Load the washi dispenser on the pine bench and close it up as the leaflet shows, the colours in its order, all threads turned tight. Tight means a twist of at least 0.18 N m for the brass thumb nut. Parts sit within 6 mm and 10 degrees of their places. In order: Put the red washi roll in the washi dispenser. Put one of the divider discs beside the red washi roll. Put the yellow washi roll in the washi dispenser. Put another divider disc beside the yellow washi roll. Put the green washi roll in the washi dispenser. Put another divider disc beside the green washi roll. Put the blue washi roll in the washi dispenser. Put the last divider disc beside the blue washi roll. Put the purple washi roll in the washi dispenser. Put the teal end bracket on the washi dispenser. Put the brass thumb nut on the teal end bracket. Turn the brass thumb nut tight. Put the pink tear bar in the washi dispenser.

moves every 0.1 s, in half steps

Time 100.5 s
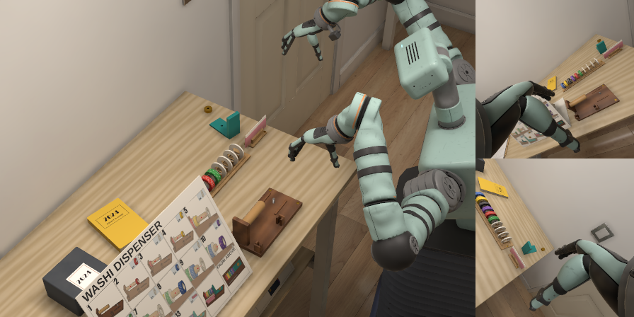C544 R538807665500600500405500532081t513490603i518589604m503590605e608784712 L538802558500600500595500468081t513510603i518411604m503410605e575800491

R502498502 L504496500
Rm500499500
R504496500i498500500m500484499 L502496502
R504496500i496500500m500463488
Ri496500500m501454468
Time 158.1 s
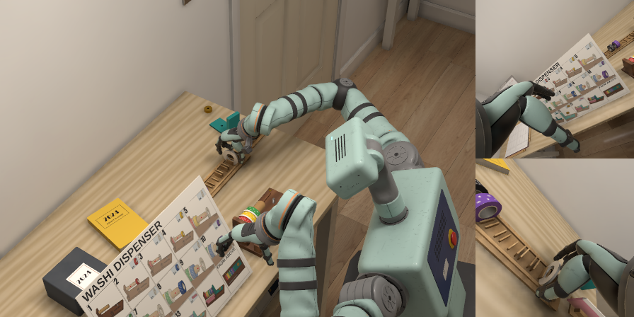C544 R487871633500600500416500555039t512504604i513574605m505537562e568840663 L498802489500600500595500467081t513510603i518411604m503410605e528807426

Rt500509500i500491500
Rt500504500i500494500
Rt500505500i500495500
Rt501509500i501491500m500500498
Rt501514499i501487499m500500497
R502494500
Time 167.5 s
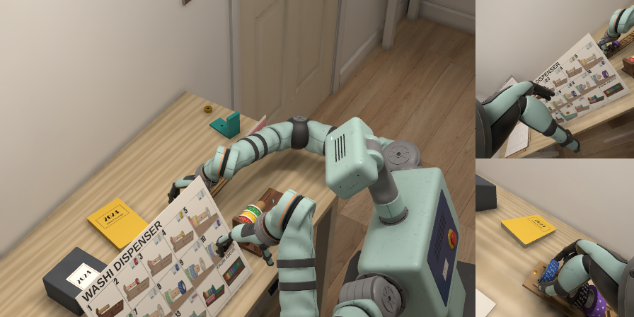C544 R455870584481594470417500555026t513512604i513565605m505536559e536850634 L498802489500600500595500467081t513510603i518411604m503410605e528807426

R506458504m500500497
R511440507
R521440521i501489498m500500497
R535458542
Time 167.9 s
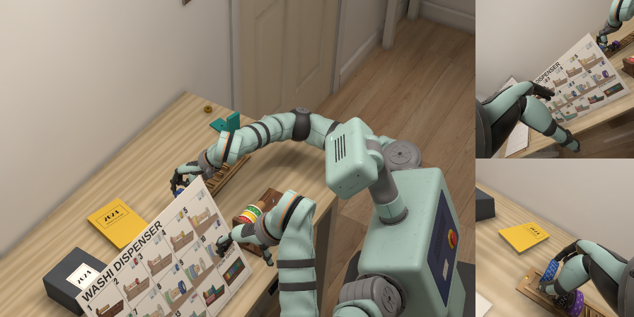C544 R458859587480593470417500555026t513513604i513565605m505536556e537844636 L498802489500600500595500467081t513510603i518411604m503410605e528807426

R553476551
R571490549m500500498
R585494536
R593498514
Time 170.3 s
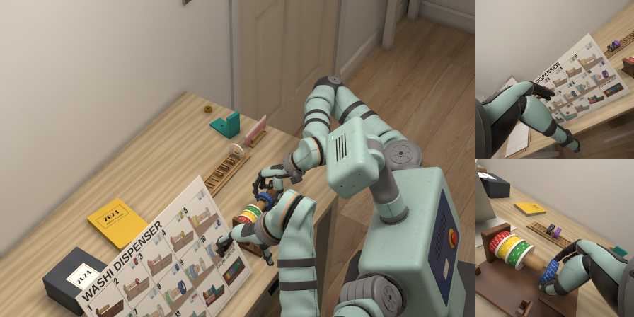C544 R511863585481594470417500555026t513513604i513565605m505537553e557832656 L498802489500600500595500467081t513510603i518411604m503410605e528807426

hold
R498496494
R493496488498500502500
R491496487
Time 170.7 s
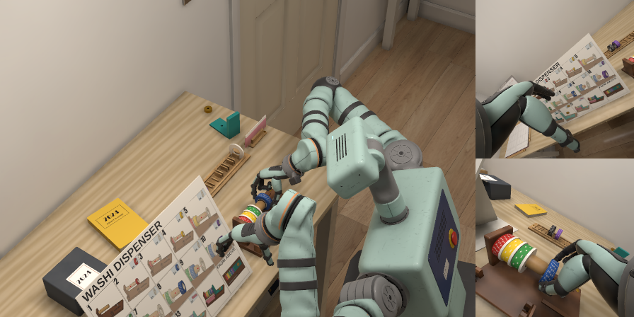C544 R510863583480593470417500555026t513513604i513565605m505537553e556832655 L498802489500600500595500467081t513510603i518411604m503410605e528807426

R491496485
R488496477
R486496471
R486498473
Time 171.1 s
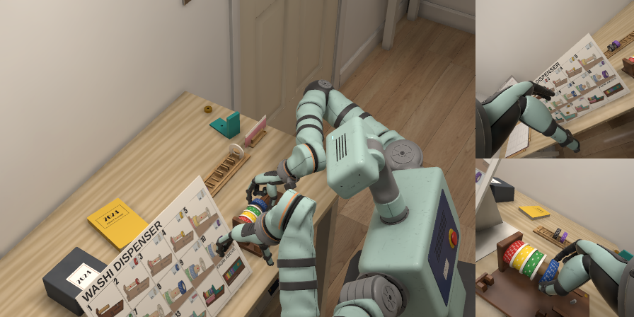C544 R506863578480593470417500555026t513512604i513565605m505537553e551832651 L498802489500600500595500467081t513510603i518411604m503410605e528807426

R489498479
R495496490
R502496498
hold
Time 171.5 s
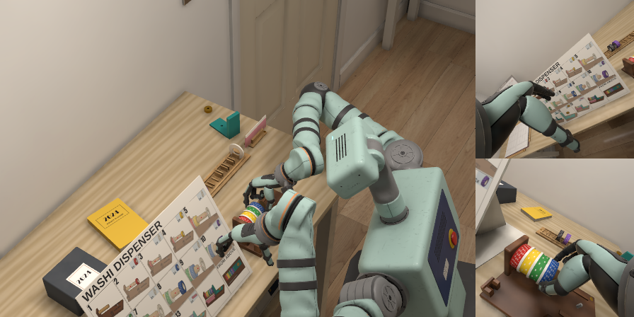C544 R505863576480593470417500555026t513512604i513565605m505537553e548831648 L498802489500600500595500467081t513510603i518411604m503410605e528807426

hold
Rt500509499i500492499
R502496500t500503500i500497500
R502494500t500499500i500501500
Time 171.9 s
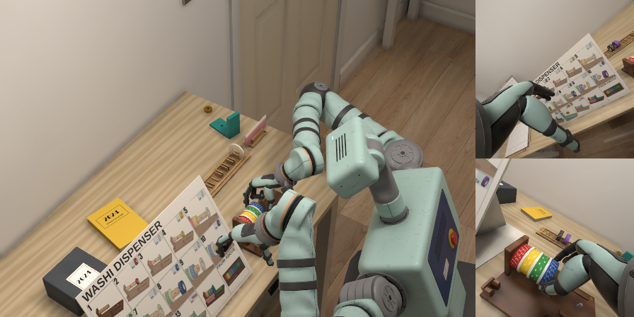C544 R505863576480593470417500555027t513512605i513566605m505537553e548831648 L498802489500600500595500467081t513510603i518411604m503410605e528807426

R502492502t500499500
R502480502t500498500i500502500
R502466504t500498500i500502500
R499456514502500500500t500495500i500505500m500500501e511484509
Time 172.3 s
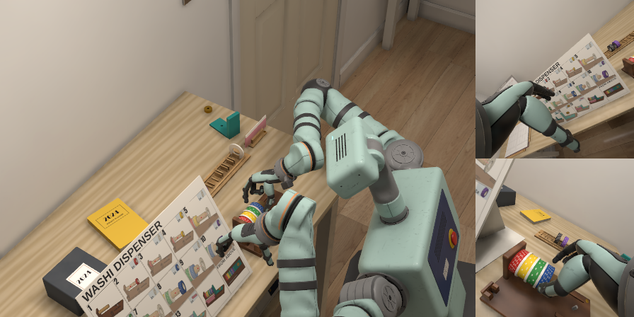C544 R505858576480593470417500555031t513509605i513568605m505537553e549829648 L498802489500600500595500467081t513510603i518411604m503410605e528807426

R496454530504500498500t500494500i500507500m500499505e517490513
R490470557508500495500m500499506e530504526
R485488577512500493500m500499506e538516536
R484500587513500491500m500500505e538524534
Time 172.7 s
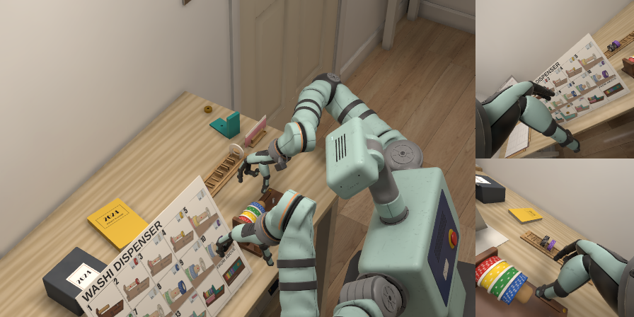C544 R502853590484596476416500555039t512504605i513574605m505536560e555828654 L498802489500600500595500467081t513510603i518411604m503410605e528807426

R482506591513500491500
R480506594514500493500
R482508593514500493500
R482508591515500491500
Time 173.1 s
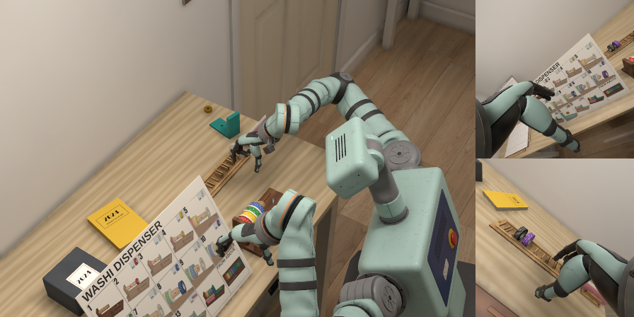C544 R498855612491599486416500555039t513504605i513575605m505536562e565833661 L498802489500600500595500467081t513510603i518411604m503410605e528807426

R482506591515502491500
R480508592514502493500
R480510590514500493500
R485516581514500493500e511526507
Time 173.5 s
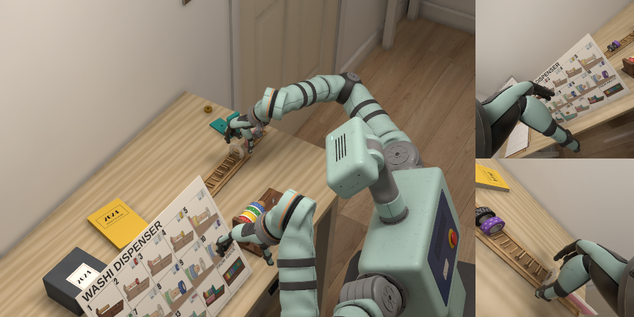C544 R493858632498600496416501555039t513504605i513575605m505536562e571836664 L498802489500600500595500467081t513510603i518411604m503410605e528807426

R488526565512500495500
R492540537
R499548512
R502544502
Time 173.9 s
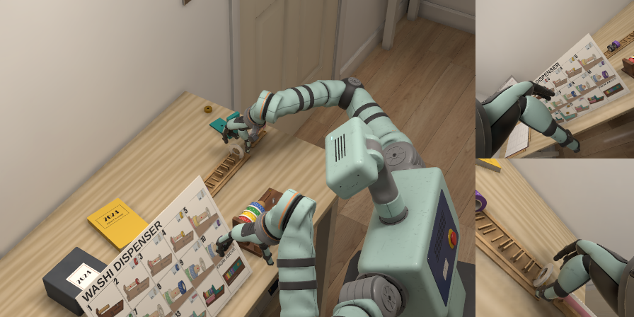C544 R492868640500600500416500555039t513504605i513575605m505536562e574842666 L498802489500600500595500467081t513510603i518411604m503410605e528807426

R502532500
R502516498
hold
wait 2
Rt500505500i500494500
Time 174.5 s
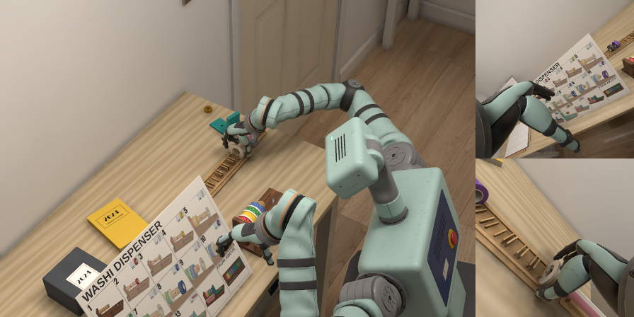C544 R492871640500600500416500555039t513504605i513575605m505536562e574844666 L498802489500600500595500467081t513510603i518411604m503410605e528807426

R500496498t500510500i500488500
Rt500511500i500488500
Rt500509500i500495500
Rt500502500
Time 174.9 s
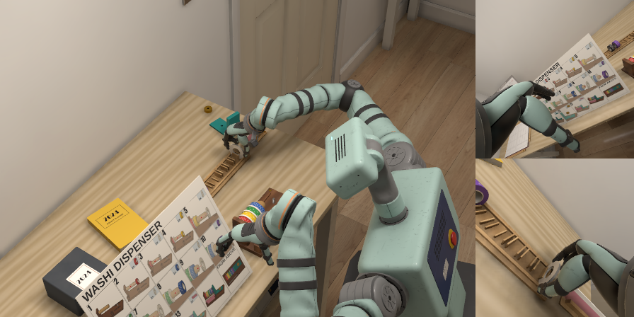C544 R492871639500600500416500555030t512510605i513567606m505536562e574844666 L498802489500600500595500467081t513510603i518411604m503410605e528807426

Rt501507499i501491499m500500498
Rt501512499i501485498m500500497
R502494500i501486498
R502482500t501515498i502485497m500500497
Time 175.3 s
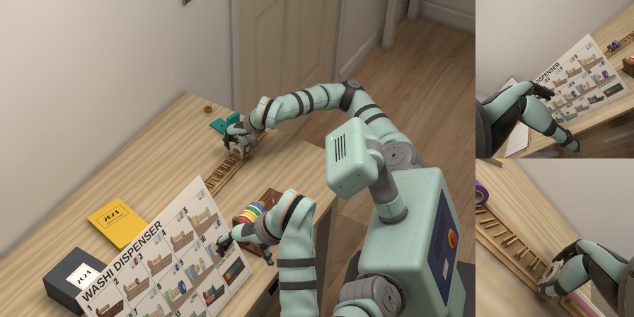C544 R492871639500600500416500555029t513509605i512566605m505536559e574844666 L498802489500600500595500467081t513510603i518411604m503410605e528807426

R502464498i502485498
R505444490m500500497
R509432479i501486498
R517444457
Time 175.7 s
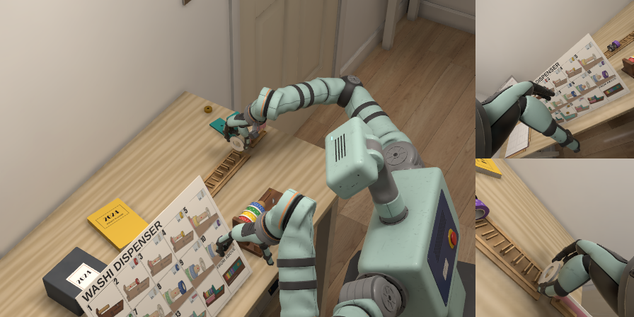C544 R492860637499600500416500555029t513510605i513566606m505536556e572838665 L498802489500600500595500467081t513510603i518411604m503410605e528807426

R524466432m500500498
R528486414
R532498406500500498500
R534500404m500501498
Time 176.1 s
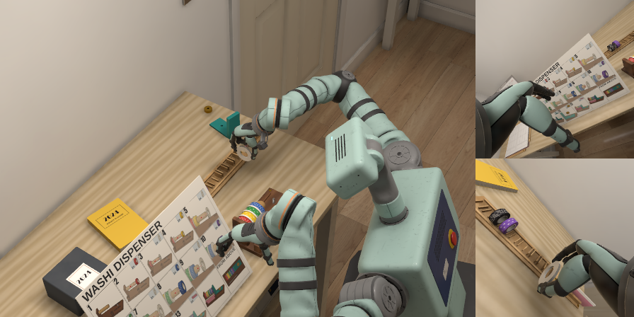C544 R498857619500600500416499555029t513510605i513566606m505536554e566832661 L498802489500600500595500467081t513510603i518411604m503410605e528807426

R534500402
R534502402
R534504404e447466451
R534512410e449474451
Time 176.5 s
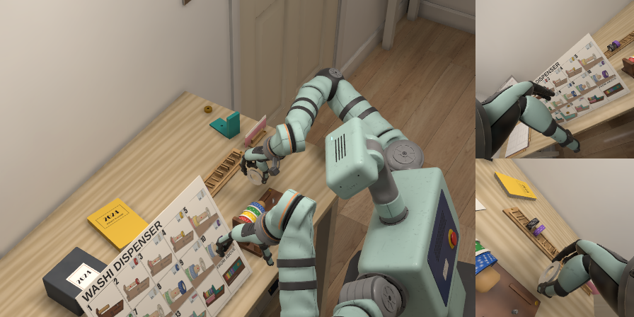C544 R505858597500600500416500555029t513510605i513566606m505537553e555823652 L498802489500600500595500467081t513510603i518411604m503410605e528807426

R533518420e453480451
R524518442e467482462
R518516467e484482475
R511506485
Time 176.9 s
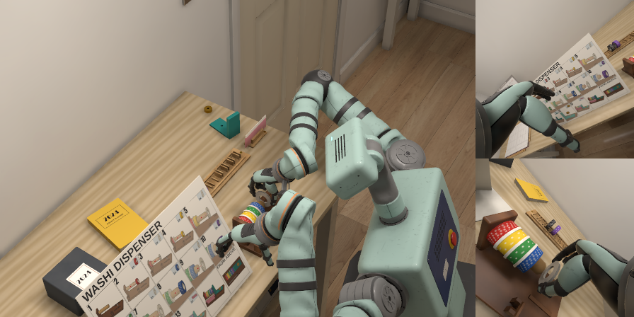C544 R510863584500600501417500555029t513510605i513566606m505537553e548817643 L498802489500600500595500467081t513510603i518411604m503410605e528807426

R506500496
hold
hold
R496496496
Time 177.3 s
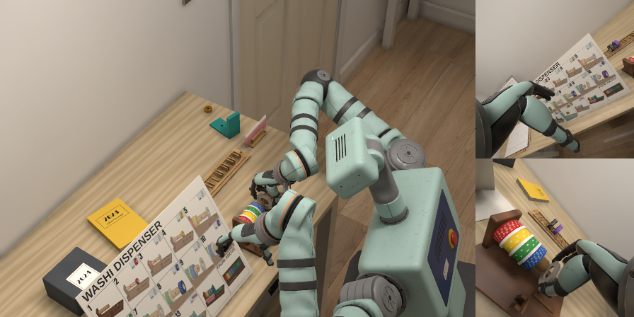C544 R510863583500600500416500555029t513510605i513566606m505537553e548816643 L498802489500600500595500467081t513510603i518411604m503410605e528807426

R493494492
R493496488
R495498488
R498496494
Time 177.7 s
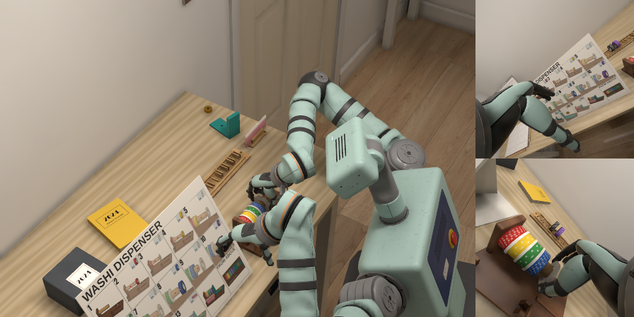C544 R508863581500600500416500555029t513510605i513566606m505537553e546816641 L498802489500600500595500467081t513510603i518411604m503410605e528807426

hold
hold
R502498500
hold
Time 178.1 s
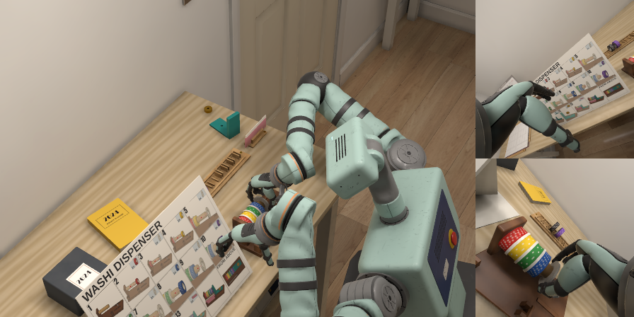C544 R508863581500600500416500555029t513510605i513566606m505537553e545816640 L498802489500600500595500467081t513510603i518411604m503410605e528807426

hold
hold
R502496500
R502496498
hold
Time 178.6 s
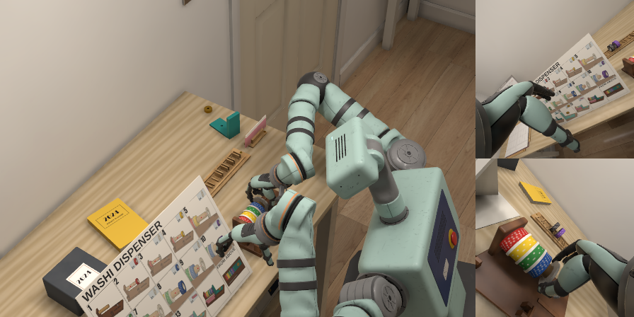C544 R508863580500600500416500555029t513510605i513566606m505537553e545816640 L498802489500600500595500467081t513510603i518411604m503410605e528807426

hold
hold
R498498496
R495498490500500502500
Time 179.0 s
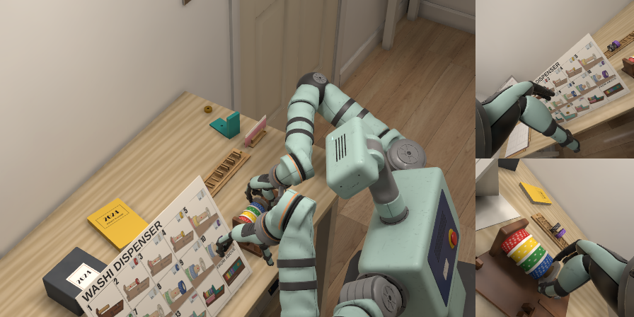C544 R507863580500600500416500555029t513510605i513566605m505537553e545816639 L498802489500600500595500467081t513510603i518411604m503410605e528807426

R495496488
R495496488
hold
hold
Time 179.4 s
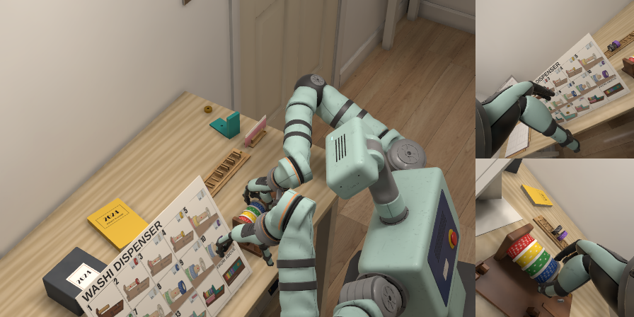C544 R506863578500600500416500555029t513510605i513566605m505537553e543816637 L498802489500600500595500467081t513510603i518411604m503410605e528807426

hold
hold
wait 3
R502496502t500507499i500492499
R502494502t500499500i500499500
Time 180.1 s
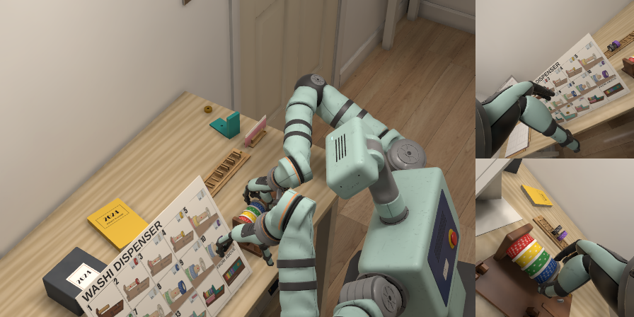C544 R506863578500600500416500555030t512509604i513566605m505537553e543816637 L498802489500600500595500467081t513510603i518411604m503410605e528807426

Ri500501500
R504492502t500499500i500502500
R502478502t500499500i500502500
R500466502t500498500i500503500
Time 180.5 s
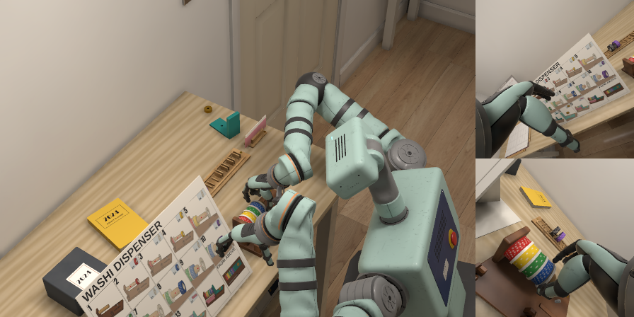C544 R506860578500600500416500555033t512507604i513569606m505537553e544814637 L498802489500600500595500467081t513510603i518411604m503410605e528807426

R489458509t500497500i500505500m500499504
R473454518t500498500m500499506e505502508
R452474533m500499506e497530512
R433496545m500500505e489552515
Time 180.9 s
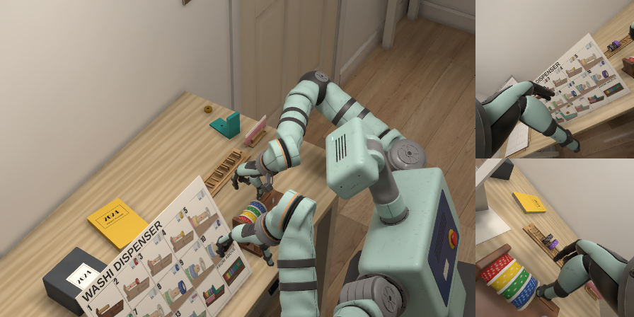C544 R497853583500600500416500555037t512505605i513573606m505536559e545814639 L498802489500600500595500467081t513510603i518411604m503410605e528807426

R423508551m500500504e487562515
R419512553e485564509
R419512553t500501500e484562503
R421516551e482560495
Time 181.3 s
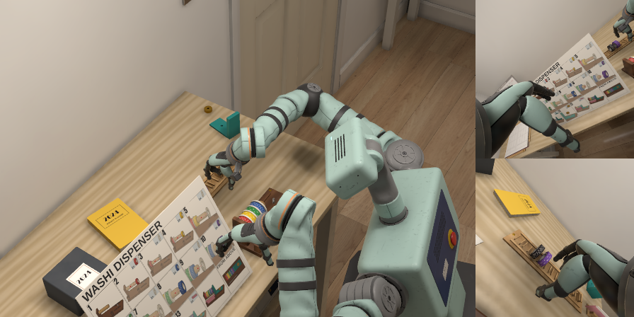C544 R479856595501600500416501555037t512505604i513573606m505536562e542827641 L498802489500600500595500467081t513510603i518411604m503410605e528807426

R427522547e484558493
R439532540e485554491
R464544526e492548497
R487552511e496544500
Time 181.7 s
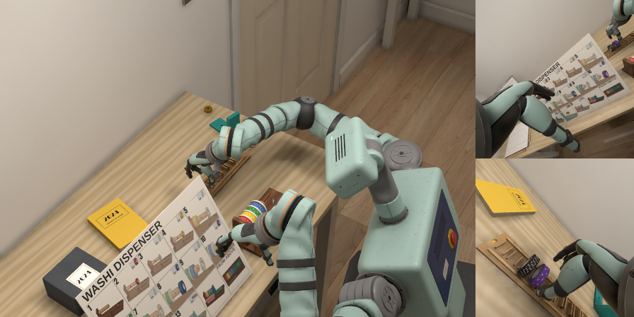C544 R467865602501600500416501555037t512506604i513573606m505536562e540837640 L498802489500600500595500467081t513510603i518411604m503410605e528807426

R498546502
R502534500
R504518500
hold
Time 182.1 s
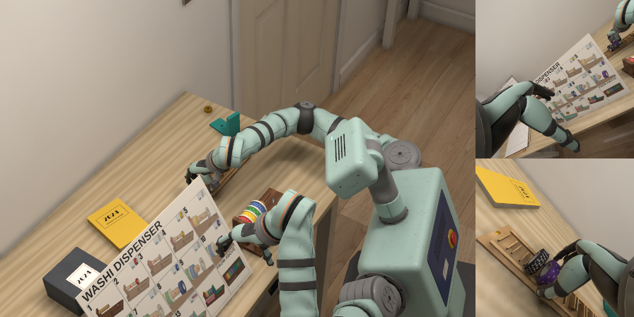C544 R467871602500600500416500555037t512506604i513573606m505536562e540842641 L498802489500600500595500467081t513510603i518411604m503410605e528807426

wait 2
Rt500505500i500495500
Rt500511500i500490500
Rt500511500i500489500
Rt500504500i500497500
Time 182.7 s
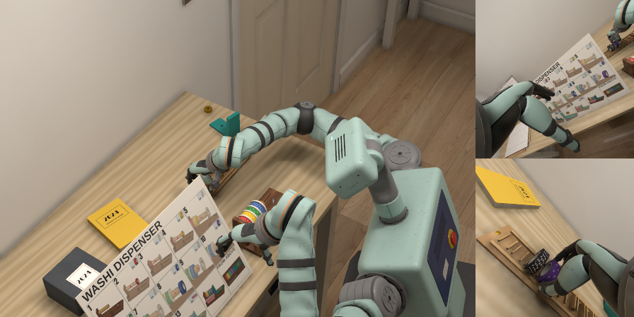C544 R467871602500600500416500555027t512512605i512566606m505536562e540842641 L498802489500600500595500467081t513510603i518411604m503410605e528807426

Rt501506499i501494499m500500498
Rt501510498i501490498m500500497
R502488502
R502472502t500512498i501488498m500500497
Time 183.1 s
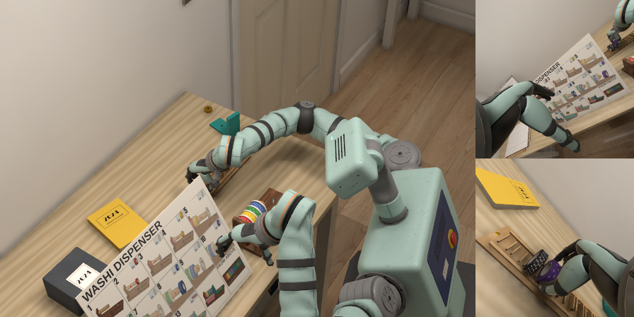C544 R467870602500600500416500555026t513513604i512566605m505536559e540842641 L498802489500600500595500467081t513510603i518411604m503410605e528807426

R508452499
R518434497i501489499m500500497
R536436492500502500500t501512499
R563456486
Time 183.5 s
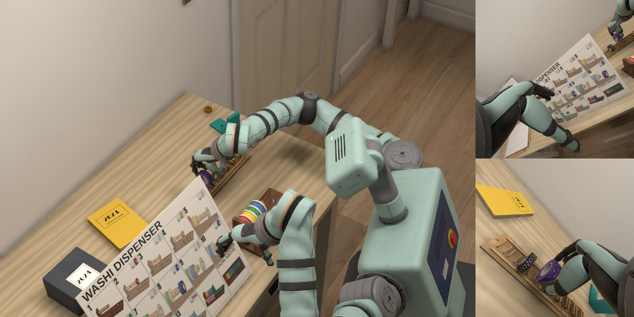C544 R473858601499600500417499555025t512513604i512566605m505536556e541834641 L498802489500600500595500467081t513510603i518411604m503410605e528807426

R585478480m500500498
R597494478
R601502475
R603504475m500501498e527468516
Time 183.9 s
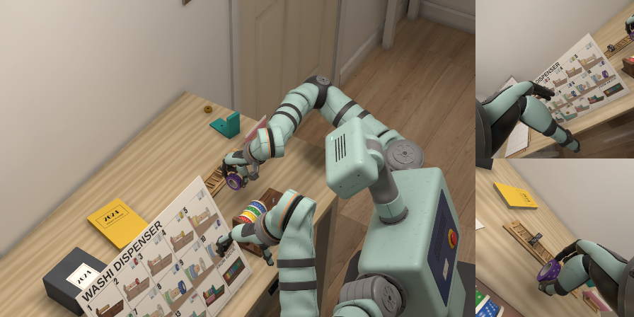C544 R494857595498600500417498555025t513513605i512566605m505536554e548825647 L498802489500600500595500467081t513510603i518411604m503410605e528807426

R596508470e518468507
R586516460e503470492
R563522460500500496500e491480483
R538520465e483492479
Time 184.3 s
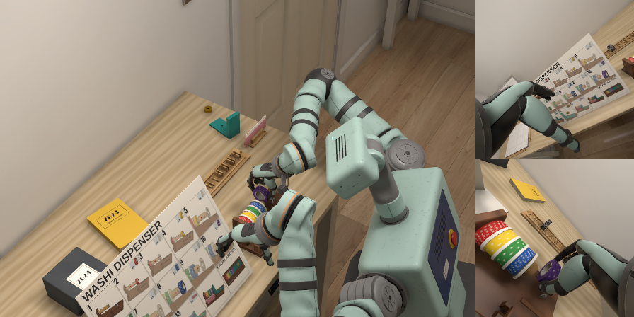C544 R509861587499600500417499555026t513513605i512566605m505537553e550818646 L498802489500600500595500467081t513510603i518411604m503410605e528807426

R520514477
hold
R504498498
hold
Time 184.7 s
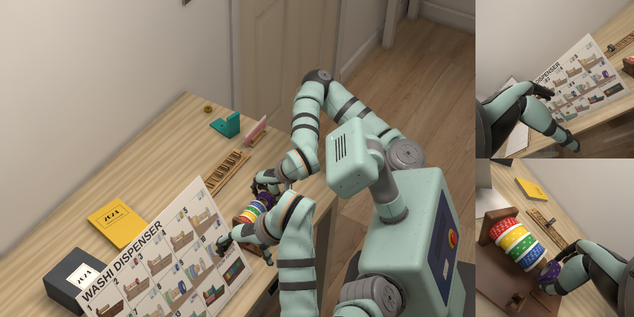C544 R511863585500600500417500555026t513513605i512566605m505537553e548817644 L498802489500600500595500467081t513510603i518411604m503410605e528807426

hold
R498496494
R493496488
R493496486
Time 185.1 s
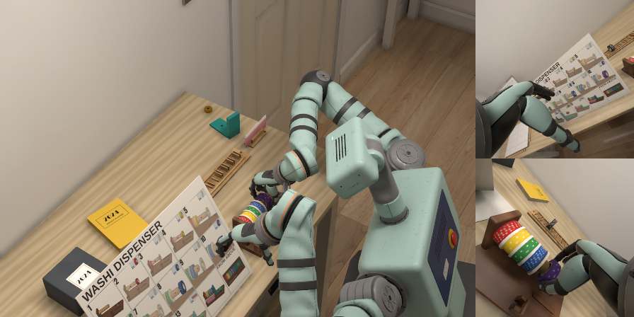C544 R510863583500600500417500555026t513513605i512566605m505537553e547817643 L498802489500600500595500467081t513510603i518411604m503410605e528807426

R493496486
R493496484
R493496486
R495496492
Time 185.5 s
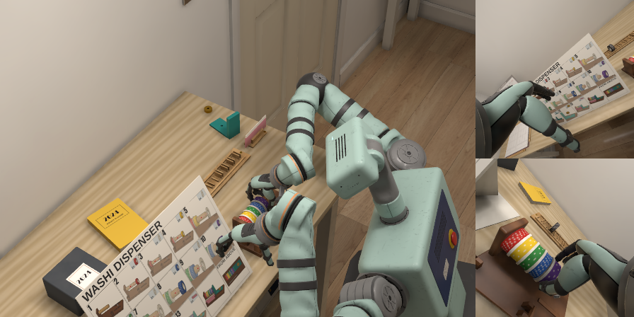C544 R508863580500600500417500555026t512513605i512566605m505537553e545816639 L498802489500600500595500467081t513510603i518411604m503410605e528807426

hold
hold
hold
hold
Rt500508499i501492499
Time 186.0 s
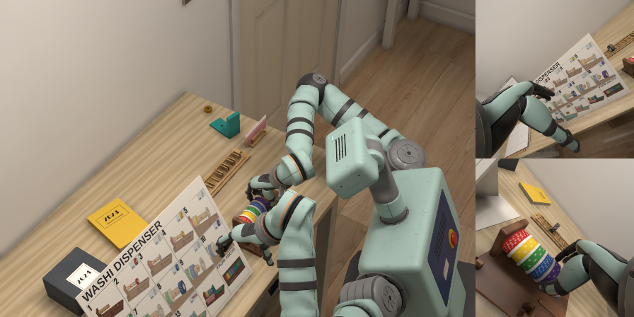C544 R507863580500600500417500555026t512513605i512566605m505537553e544816639 L498802489500600500595500467081t513510603i518411604m503410605e528807426

Rt500502500i500498500e502496500
R502494500t500499500i500501500
R504490500t500499500i500501500
R504478502t500498500i500502500
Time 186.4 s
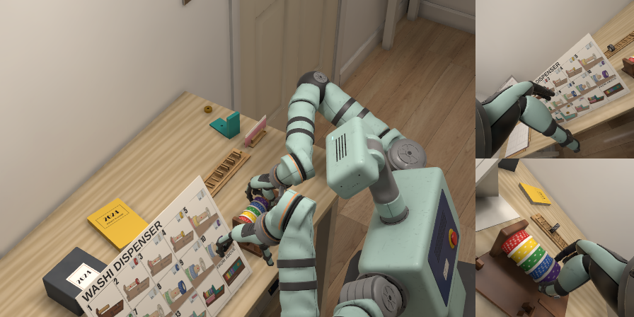C544 R508862579500600500417500555029t512511605i512567605m505537553e545814639 L498802489500600500595500467081t513510603i518411604m503410605e528807426

R500464506t500498500i500502500
R497450522500494500500t500494500i500506500m500499503
R495444540500484500500t500493500i500506500m500500505
R488460567500470500500m500500505
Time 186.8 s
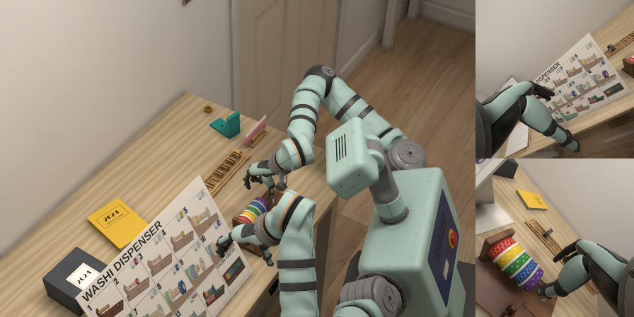C544 R507852584500600500414500550036t512506605i512573606m505537556e550812644 L498802489500600500595500467081t513510603i518411604m503410605e528807426

R482480589500458500500m500500505
R481492602500456500500m500500505
R481496603500456502500
R481498602500456502500e563578550
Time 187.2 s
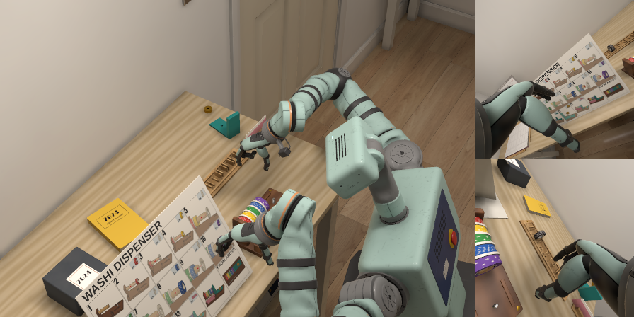C544 R502850605500600499402500519040t512503605i512574606m505537562e565829660 L498802489500600500595500467081t513510603i518411604m503410605e528807426

R479498604502456500500t500501500e550576535
R479498604502456500500e538564522
R479500602502456502500
R481500600502456502500
